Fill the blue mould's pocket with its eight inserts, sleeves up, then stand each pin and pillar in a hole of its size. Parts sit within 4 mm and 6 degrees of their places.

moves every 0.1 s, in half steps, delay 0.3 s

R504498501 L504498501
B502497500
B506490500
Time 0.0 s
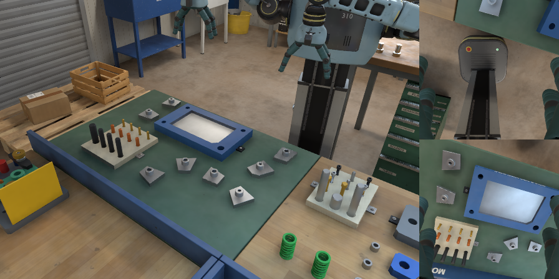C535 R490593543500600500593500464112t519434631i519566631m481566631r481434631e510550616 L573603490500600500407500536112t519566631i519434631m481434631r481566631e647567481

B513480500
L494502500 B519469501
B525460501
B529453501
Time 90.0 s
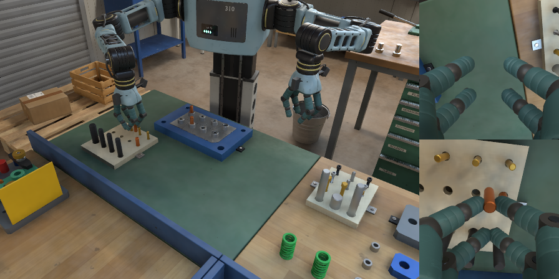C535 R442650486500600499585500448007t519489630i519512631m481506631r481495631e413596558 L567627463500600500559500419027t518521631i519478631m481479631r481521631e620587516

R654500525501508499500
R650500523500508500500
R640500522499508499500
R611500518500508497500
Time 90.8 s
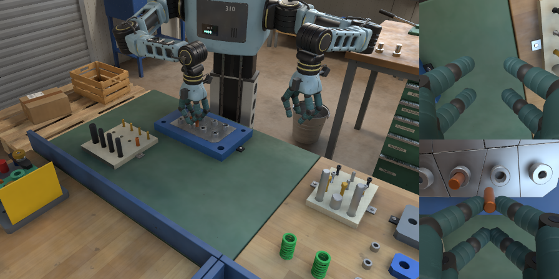C535 R491649494499600500579500439007t519489630i519512631m481506631r481495631e433599545 L567627463500600500559500419027t518521631i519478631m481479631r481521631e620587516

hold
hold
R497504503
R496508504
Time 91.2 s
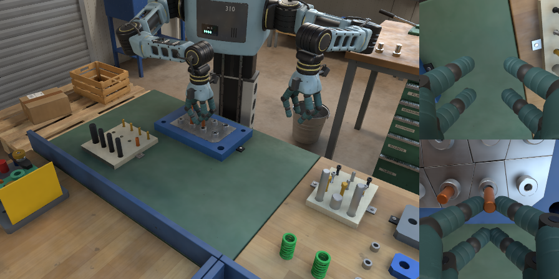C535 R495649494500600500579500439007t519489630i519512631m481506631r481495631e436599543 L567627463500600500559500419027t518521631i519478631m481479631r481521631e620587516

R496514504
R497518503
R497522503
R500520503e503504500
R500516503e500498500
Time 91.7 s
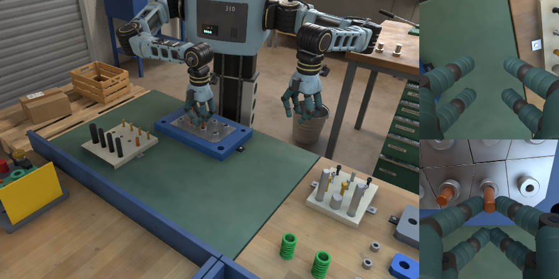C535 R494651494500600500579500439007t519489630i519512631m481506631r481495631e435600544 L567627463500600500559500419027t518521631i519478631m481479631r481521631e620587516

R499510504e501498499
hold
hold
R499500501
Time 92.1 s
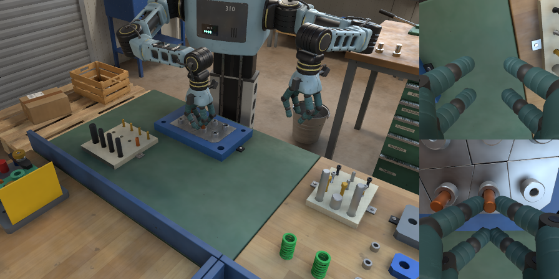C535 R494655494500600500579500439007t519489630i519512631m481506631r481495631e436601544 L567627463500600500559500419027t518521631i519478631m481479631r481521631e620587516

hold
hold
R500498503t500506498i500490496m500491496r500509495
R500494503t500502500i500497499m500497499r500503499
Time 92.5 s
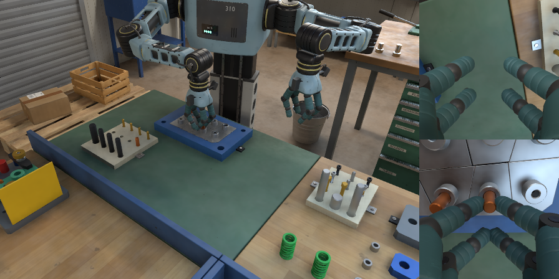C535 R494655494500600500579500439007t519489630i519512631m481506631r481495631e435601544 L567627463500600500559500419027t518521631i519478631m481479631r481521631e620587516

R500480503t500499500i500501500m500501500r500499500
R497468503t500497500i500503500m500503500r500497500
R494468503t500496500i500504500m500504500r500496500
R486478501t500497500
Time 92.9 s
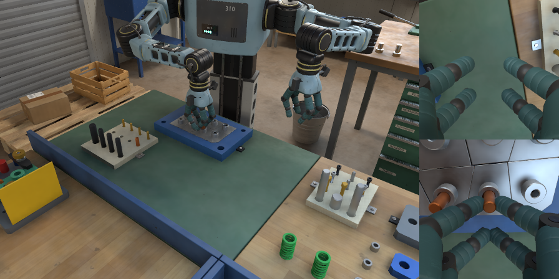C535 R494655494500600500579500439008t519489631i519512631m481507631r481495631e435601544 L567627463500600500559500419027t518521631i519478631m481479631r481521631e620587516

R466490493t500499500i500501500m500506500r500492500
R440496486i500499500
R410498477i500499500
R388500474
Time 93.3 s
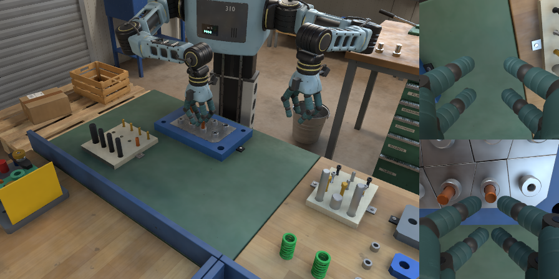C535 R494650494500600500579500439015t519485631i519516631m481510631r481491631e435599544 L567627463500600500559500419027t518521631i519478631m481479631r481521631e620587516

R377500471
R373500470
R371498469
R374498469
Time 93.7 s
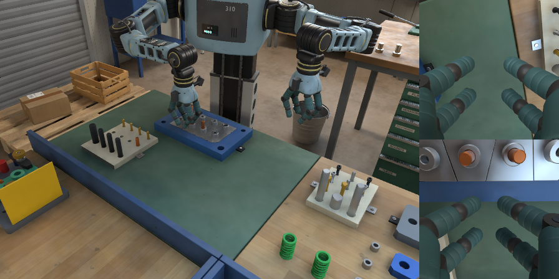C535 R480650490501600500579500439015t519485631i519516631m481515631r481485631e428598547 L567627463500600500559500419027t518521631i519478631m481479631r481521631e620587516

R380502471
R393508475e486488509
R416530482
R443552488
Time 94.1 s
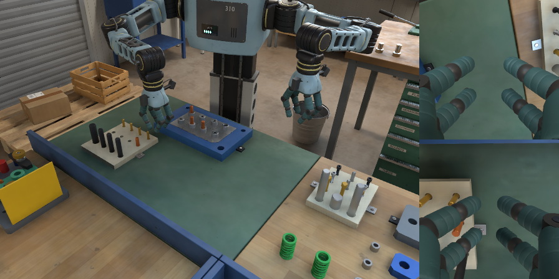C535 R458650483501600500579499439015t519485631i519515631m481515631r481485631e421597551 L567627463500600500559500419027t518521631i519478631m481479631r481521631e620587516

R472560496
R487552499
R499532501
R500514503499500501500
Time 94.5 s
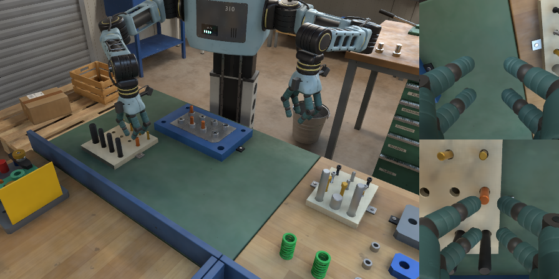C535 R442655479501600500579499439015t519485631i519515631m481515631r481485631e419597553 L567627463500600500559500419027t518521631i519478631m481479631r481521631e620587516

hold
hold
hold
Rt500505500i500495500m500495500r500505500
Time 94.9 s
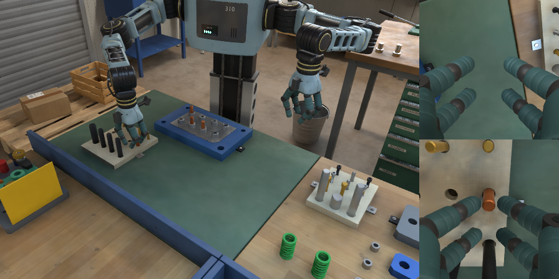C535 R440662478500600500579500439015t519485631i519515631m481515631r481485631e420600553 L567627463500600500559500419027t518521631i519478631m481479631r481521631e620587516

hold
Rt500505500r500505500
Rt500499500i500501500m500495500r500505500
Rt500499500m500495500r500505500
Rm500495500r500505500
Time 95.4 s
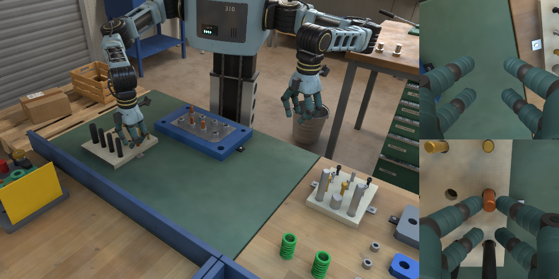C535 R440662478500600500579500439010t519488631i519513631m481512631r481487631e420600553 L567627463500600500559500419027t518521631i519478631m481479631r481521631e620587516

Rt500501500i500498500m500497500r500503500
Rt500505498i500493498m500496498r500505498
Rt500509497i500488496m500491495r500509495
Rt500510496i500485494m500488493r500512493
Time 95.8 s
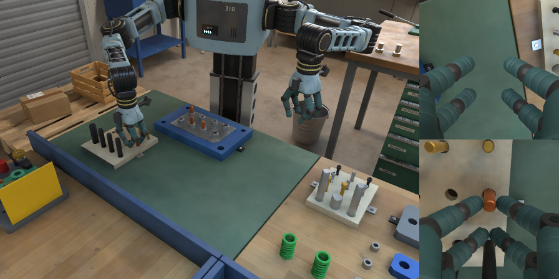C535 R440662478500600500579500439011t519487631i519514631m481507631r481493631e420600553 L567627463500600500559500419027t518521631i519478631m481479631r481521631e620587516

R500486503
R500466503m500489495
R502436504
R507406507r500511495
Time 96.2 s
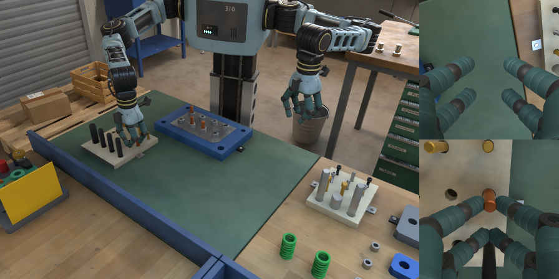C535 R440662479500600500579500439007t519489631i519512631m481506630r481494630e420600553 L567627463500600500559500419027t518521631i519478631m481479631r481521631e620587516

R526402510
R555426518
R586458525e514484485
R613482531e522496482
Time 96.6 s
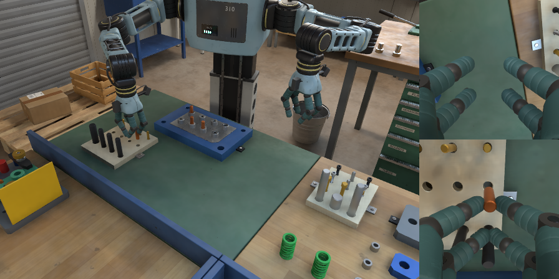C535 R441650479500600500579500439007t519489631i519512631m481506630r481494630e419597553 L567627463500600500559500419027t518521631i519478631m481479631r481521631e620587516

R630494536e530504479
R638500539e540506471
R639500538
R638500539
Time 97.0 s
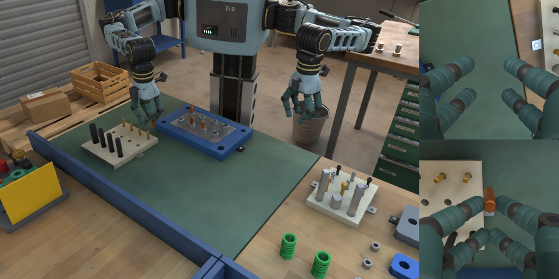C535 R457643483500600500579500439007t519489631i519512631m481506630r481494630e420593551 L567627463500600500559500419027t518521631i519478631m481479631r481521631e620587516

R639498538
R638498539
R635504540
R629516537
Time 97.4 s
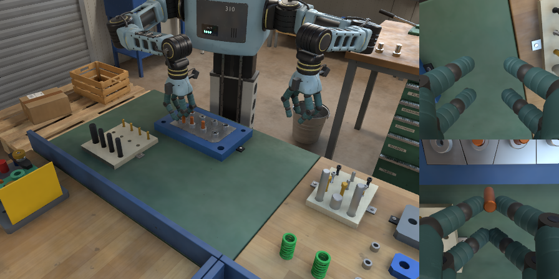C535 R482643490499600500579500439007t519489631i519512631m481506630r481494630e428594546 L567627463500600500559500419027t518521631i519478631m481479631r481521631e620587516

R609528532
R579536524
R546532515
R520520508
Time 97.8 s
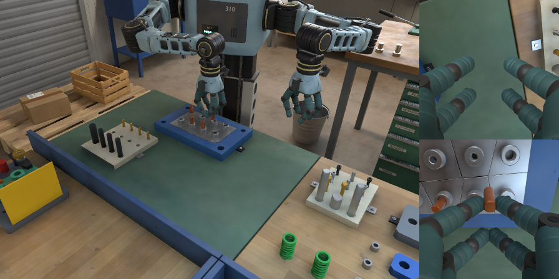C535 R505644497499600500579501439007t519489631i519512631m481506630r481494630e441596541 L567627463500600500559500419027t518521631i519478631m481479631r481521631e620587516

hold
hold
hold
hold
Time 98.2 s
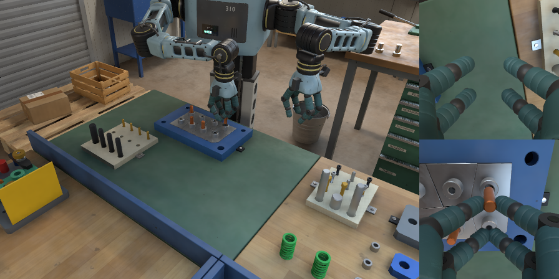C535 R514650499500600500579500439007t519489631i519512631m481506630r481494630e449599539 L567627463500600500559500419027t518521631i519478631m481479631r481521631e620587516

R497502503
R497506503
R497512503
R497518503
R499520501
R499520501e503502500
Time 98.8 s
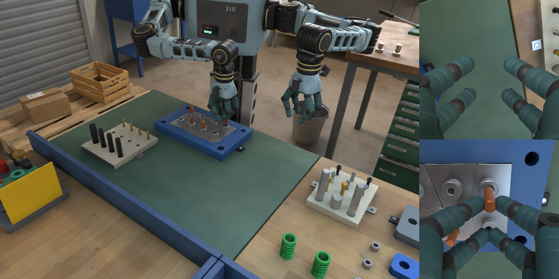C535 R514650499500600500579500439007t519489631i519512631m481506630r481494630e449599540 L567627463500600500559500419027t518521631i519478631m481479631r481521631e620587516

R500516503
R499510504
hold
hold
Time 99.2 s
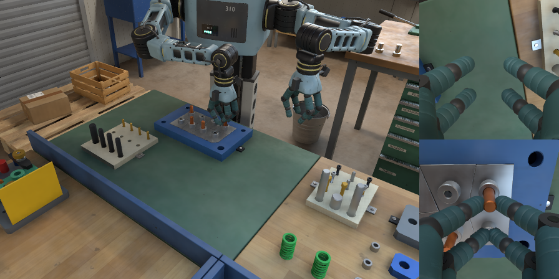C535 R514654499500600500579500439007t519489631i519512631m481506630r481494630e449601540 L567627463500600500559500419027t518521631i519478631m481479631r481521631e620587516

hold
R500498503t500506498i500489495m500492496r500509496
R500494503t500502500i500496499m500497499r500503499
R500478503t500499500i500501500m500501500r500499500
R497464503t500497500i500504500m500503500r500497500
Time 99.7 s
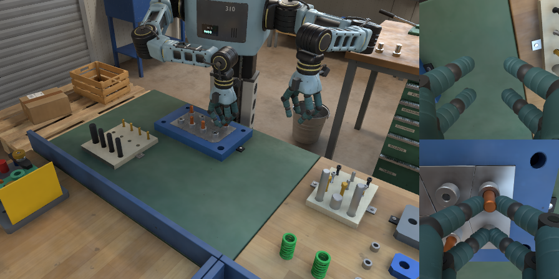C535 R514655499500600500579500439007t519489631i519512631m481506630r481494630e449601540 L567627463500600500559500419027t518521631i519478631m481479631r481521631e620587516

R490464505t500496500i500505500m500504500r500496500
R475476507t500497500
R444490508t500499500i500500499m500506500r500494500
R413496512
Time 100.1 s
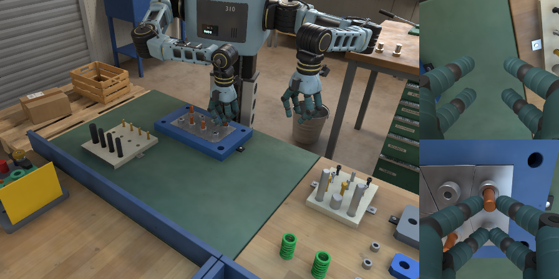C535 R514652499500600500579500439011t519487631i519514632m481507631r481492631e449600540 L567627463500600500559500419027t518521631i519478631m481479631r481521631e620587516

R383498515i500498500m500505501
R366500518i500499500r500497500
R358500519e396494557
R356500520m500501500
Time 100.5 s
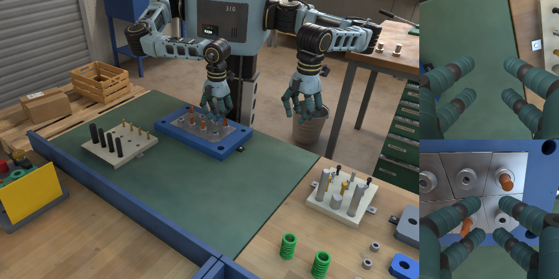C535 R506649499500600500579500439016t519485631i519516631m481512630r481487631e441599541 L567627463500600500559500419027t518521631i519478631m481479631r481521631e620587516

R356498520
R356498520
R355498519
R355500519
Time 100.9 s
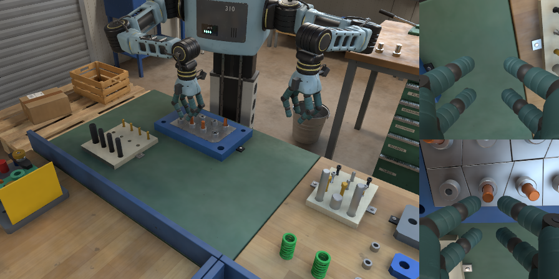C535 R482649502501600499579499439015t519485631i519516631m481515631r481485631e422599551 L567627463500600500559500419027t518521631i519478631m481479631r481521631e620587516

R355500519
R358500519e453484568
R363504519e460486567
R375510518e470488556
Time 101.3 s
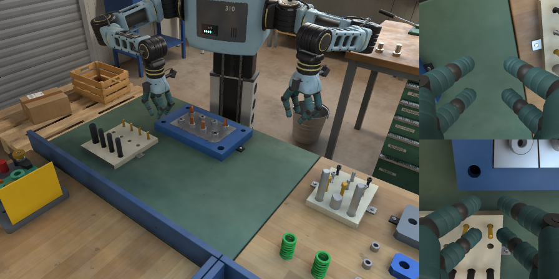C535 R456649504501600500579499439015t519485631i519516631m481515631r481484631e408598564 L567627463500600500559500419027t518521631i519478631m481479631r481521631e620587516

R403534514
R433556511
R465564506
R486552503
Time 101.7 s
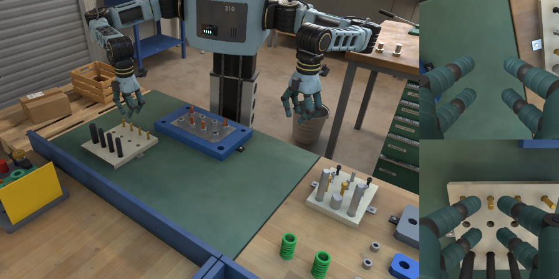C535 R432650507501600500579499439015t519485631i519516631m481515631r481484631e400595577 L567627463500600500559500419027t518521631i519478631m481479631r481521631e620587516

R497532503
hold
hold
hold
